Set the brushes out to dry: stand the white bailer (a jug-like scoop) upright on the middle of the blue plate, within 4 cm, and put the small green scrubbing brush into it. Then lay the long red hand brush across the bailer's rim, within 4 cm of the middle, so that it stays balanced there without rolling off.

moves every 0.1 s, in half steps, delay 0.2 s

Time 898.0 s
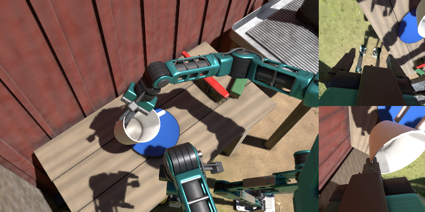C562 R474714354453585476585537463006e567688391 L513700294500600500511500599094e540649226

R523536535488512468500e495492496
R520546529489512471500e493496492
R518556524489512471500
R515560516489512471500
R510552507491510476500
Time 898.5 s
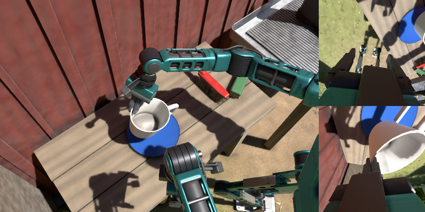C562 R480724365475592471586507450006e565687389 L514700294500600500511500599094e540649226

R505540503495506482500
R502520501498504490500
hold
R500500500
R500500500
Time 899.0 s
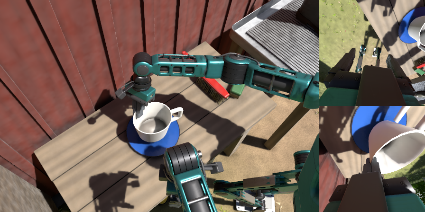C562 R482734366489594466582489444006e562688384 L513700294500600500511500599094e540648226

R502502501
R502512501
R500524500498500499500
R500530500
R500530500499500497500
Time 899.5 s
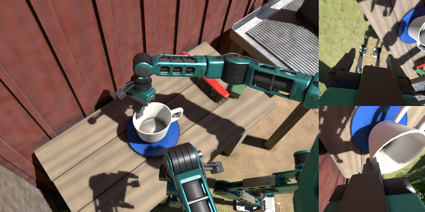C562 R482736366489594466582490444006e562689384 L514700294500600500511500599094e540648226

R502522501
R501516498500500500520
R500508500
hold
hold
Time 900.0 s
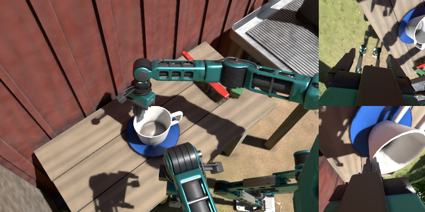C562 R482743366490593466582489444010e562691382 L514700294500600500511500599094e540648226

hold
hold
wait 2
R502478505
R504454511
R509442518
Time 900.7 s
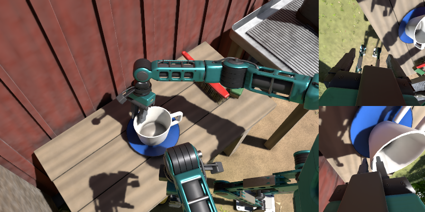C562 R482742366490593466582488444026e562690383 L513700294500600500511500599094e540649226

R523446522500498500540
R555466528503498499540e547502566
R590488535508498497540
R605500540511496494534
R605504540514496493500
